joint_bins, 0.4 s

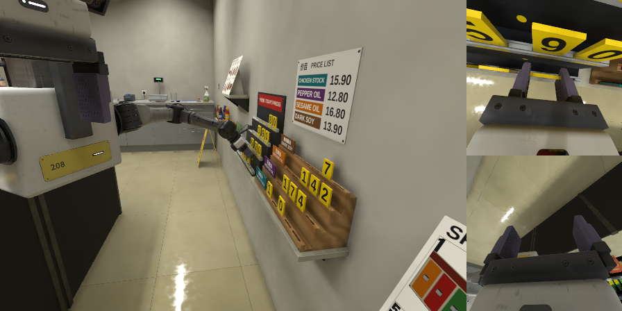R joints 141 41 -123 86 -55 97 -144, 518 -294 421, 0 0 -100, 0 -100 0, 94. L joints 106 103 -117 106 51 -49 51, 409 670 96, 57 35 -74, 53 -85 0, 45. Torso joints 256. Base. Camera 757 -416 454, -35 88 -31, 93 38 2

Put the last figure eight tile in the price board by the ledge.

128 128 128 128 128 128 128 255 124 126 121 126 121 137 137 96 128 128 128 128
